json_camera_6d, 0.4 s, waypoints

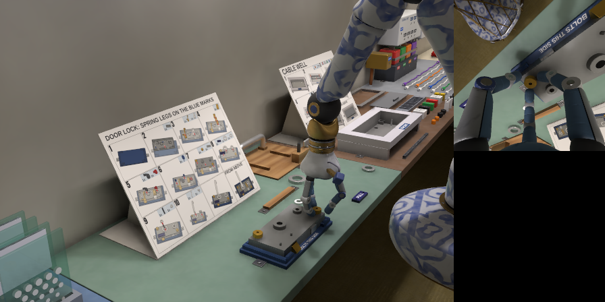R 218 135 1171, 1 93 37, -97 -8 24, 31, tips 0 -23 147, 20 12 146, -20 12 147. Base. Camera 1426, -2 -93 -36
{"arm": {"position": [0.218, 0.135, 1.171], "rotation": [-0.252, 0.357, -0.900, -0.968, -0.080, 0.239], "gripper": 0.031, "thumb": [0.000, -0.023, 0.147], "index": [0.020, 0.012, 0.146], "middle": [-0.020, 0.012, 0.147]}, "base": [0.000, 0.000, 0.000]}

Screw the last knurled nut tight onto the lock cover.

{"arm": {"position": [0.218, 0.135, 1.171], "rotation": [0.561, 0.289, -0.775, -0.828, 0.216, -0.518], "gripper": 0.031, "thumb": [0.000, -0.023, 0.147], "index": [0.021, 0.012, 0.147], "middle": [-0.020, 0.012, 0.147]}, "base": [0.000, 0.000, 0.000]}
